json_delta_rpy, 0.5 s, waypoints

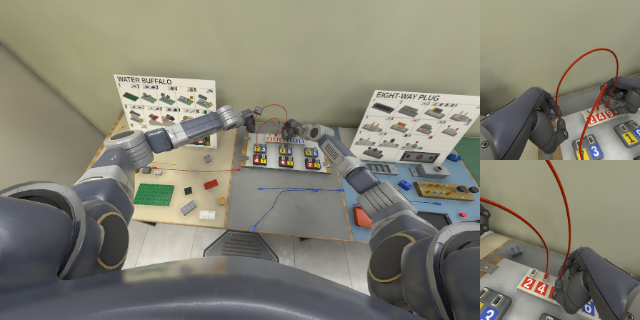R 651 -156 56, 6 47 -88, 100 -1 7, 0, tips 18 34 107, 19 55 108, 6 45 63, -10 43 56, -22 42 51. L 620 -12 127, 3 -45 -89, -100 -6 -1, 0, tips 18 -35 107, 19 -55 108, 6 -45 63, -10 -43 56, -22 -42 51. Base. Camera 101 6 730, 49 5 -87, 9 -100 0

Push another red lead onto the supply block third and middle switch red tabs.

{"right": {"position": {"x": -0.6, "y": -0.9, "z": -4.5}, "thumb": {"thumb_x": 0.1, "thumb_y": 10.0, "thumb_z": -5.0}, "index": {"index_x": 2.0, "index_y": -10.0, "index_z": -7.0}, "middle": {"middle_x": 0.0, "middle_y": 0.0, "middle_z": -0.1}, "ring": {"ring_x": -0.1, "ring_y": 0.3, "ring_z": -0.2}, "little": {"little_x": 0.4, "little_y": 0.0, "little_z": 0.0}}, "left": {"position": {"x": 0.1, "y": 0.0, "z": -0.1}, "thumb": {"thumb_x": 0.7, "thumb_y": -8.1, "thumb_z": -3.5}, "index": {"index_x": 1.6, "index_y": 8.7, "index_z": -5.2}, "middle": {"middle_x": 0.0, "middle_y": -0.1, "middle_z": 0.0}, "ring": {"ring_x": -0.1, "ring_y": -0.3, "ring_z": -0.2}, "little": {"little_x": 0.4, "little_y": 0.0, "little_z": 0.0}}}
